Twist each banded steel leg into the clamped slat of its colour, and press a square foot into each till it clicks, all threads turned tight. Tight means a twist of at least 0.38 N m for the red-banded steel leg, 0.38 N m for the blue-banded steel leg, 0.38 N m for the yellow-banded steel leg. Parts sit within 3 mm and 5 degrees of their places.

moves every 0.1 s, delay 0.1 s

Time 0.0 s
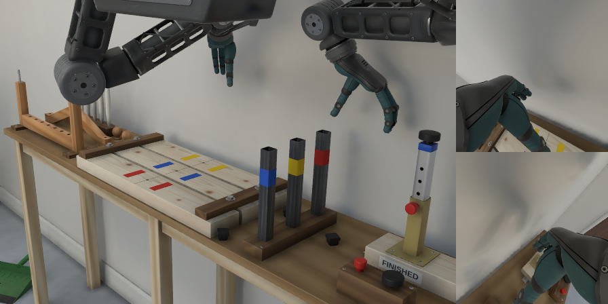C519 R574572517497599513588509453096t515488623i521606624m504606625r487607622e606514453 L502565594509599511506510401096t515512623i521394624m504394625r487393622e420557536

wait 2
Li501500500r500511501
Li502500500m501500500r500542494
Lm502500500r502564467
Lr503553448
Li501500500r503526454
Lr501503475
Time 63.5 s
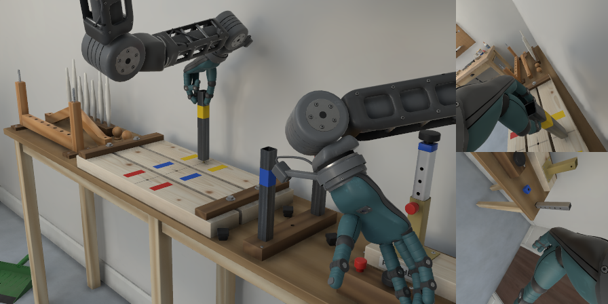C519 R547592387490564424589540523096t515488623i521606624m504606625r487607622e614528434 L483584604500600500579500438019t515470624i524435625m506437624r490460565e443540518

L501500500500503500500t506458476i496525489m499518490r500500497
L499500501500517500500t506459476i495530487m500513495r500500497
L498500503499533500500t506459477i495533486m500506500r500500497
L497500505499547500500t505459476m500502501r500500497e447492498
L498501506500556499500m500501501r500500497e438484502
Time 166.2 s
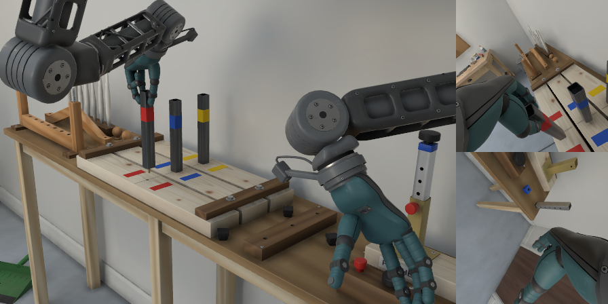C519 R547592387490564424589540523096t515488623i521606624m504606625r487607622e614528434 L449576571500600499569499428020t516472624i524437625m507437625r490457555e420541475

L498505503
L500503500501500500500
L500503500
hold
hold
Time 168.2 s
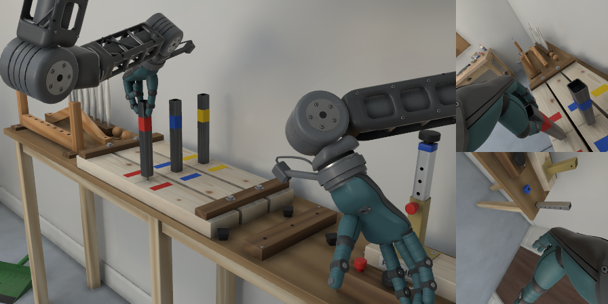C519 R547592387490564424589540523096t515488623i521606624m504606625r487607622e614528434 L448582572500600500570500428020t515473624i524437625m507438625r490457555e420541474

hold
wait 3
L500500502500514500500t504474491i498511496m499511496r500500501
L500500502500529500500t506460481i497519492m499518491
L500500502500540499500t507452474i497524490m499521489
L502500503500546499500t503451473i497525489m499519490e439465507
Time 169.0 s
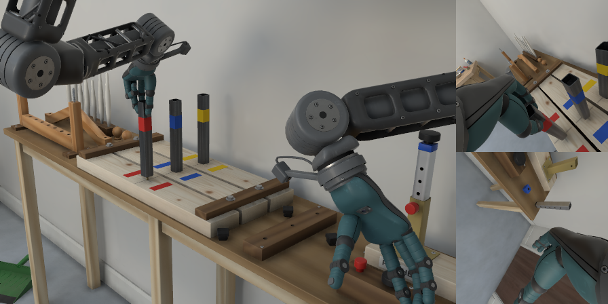C519 R547592387490564424589540523096t515488623i521606624m504606625r487607622e614528434 L448582572500600499541500409018t522472624i524437625m505442624r490457556e408536473

L503500502500549499500i496526488m500517491
L505501502500550498500t499451473i491525489m504513493
L505500502501550498500t500452472i491528487m502503499e442442541
L508500502501549498500
L508500500500543498500
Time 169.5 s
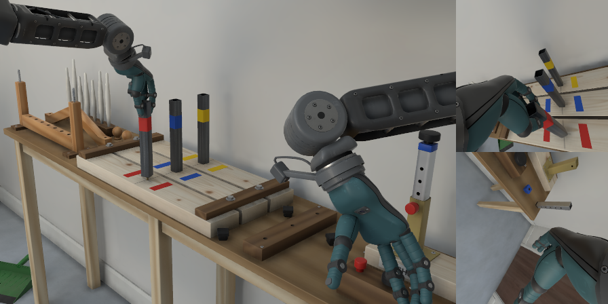C519 R547592387490564424589541523096t515488623i521606624m504606625r487607622e614528435 L448582573499600500454499411012t520470624i527436625m505449620r490457556e377508490

L507500500500537498500
L507500499500533499500
L506500498500531499500
L506500498500529499500t500454473i493530486m501503499r500500499
L506500497499527499500
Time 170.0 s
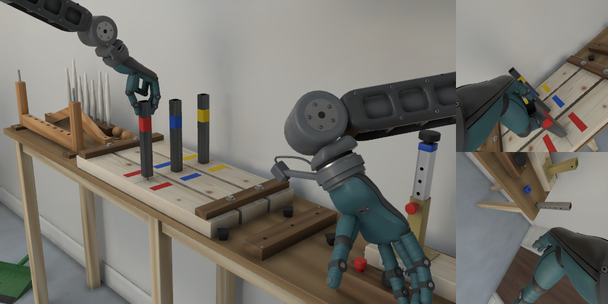C519 R547592387490564424589540523096t515488623i521606624m504606625r487607622e614528434 L449583573499600500412499452011t520469623i526436626m505449621r490457556e372489510

L506499497499519499500
Lt499455473m501503499
hold
Lt498455474m500502500
L505500496t499461481i494525489
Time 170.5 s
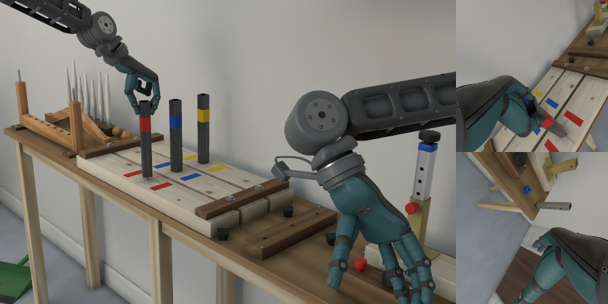C519 R547592387490564424589540523096t515488623i521606624m504606625r487607622e614528434 L449582573499600500406499466012t519469623i526435626m505449621r490457555e373490511

L505500496500495499500t498484495i497510497m500501500
L504501497500488499500t501501500i501499500m500499500
L503501497499480500500t501503500i502497500m500497500e498500492
L503501497499475500500t501504499i502495500m500495500e498511481
L502502496499470499500t499512500i500486500m501478503r500502504e501526467
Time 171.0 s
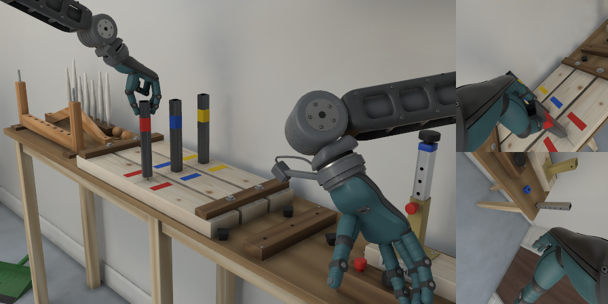C519 R547592387490564424589540523096t515488623i521606624m504606625r487607622e614528434 L449583573499600500418499443019t519474624i525433626m505447621r490457555e372491507

L501501497500466499500t498512500i499491500m501473503r500503506e507540455
L499501498500462500500t496511500m502473502r500502508
L497501499500458501500t497502500m501490501
L497500499500454501500t498496500i499503499m501502501r500500505
L498500498500452501500t499494500m500504501
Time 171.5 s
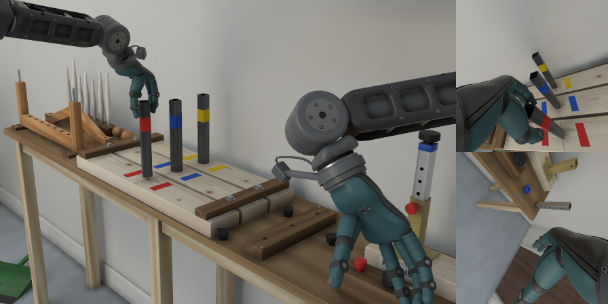C519 R547592387490564424589540523096t515488623i521606624m504606625r487607622e614528434 L448583572501600499476499403047t515484624i524424626m506420625r490460564e384518481

L499500497500452501500t500492501i500506500m500507501
L499500497500458501500t500489500i500511500m500512500e555538479
L501499497501466501500t500490500i500511500m500512500
L500500498500479501500t500489500i500511500m500513500
L501500498500492501500t500500499i500501500m500500499
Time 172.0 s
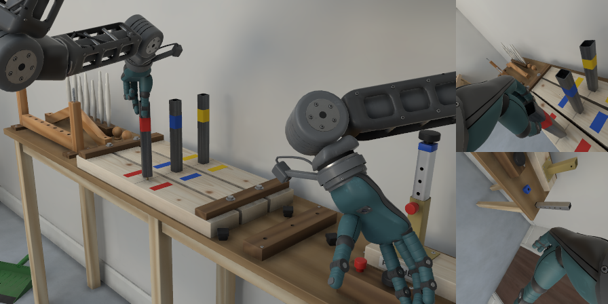C519 R547592387490564424589540523096t515488623i521606624m504606625r487607622e614528434 L448583571501600500543500409022t515471624i524435626m507433626r490460566e410536470

Lt502484495i498509497m499507496r500500498
Lt504466484i497517492m499515491r500500497
L500501499499501500500t506457476i496525489m499522489
L500500501500512500500t506459477m499519491r500500497
L499500503500526500500t506459476i494530487m500511496r500500497
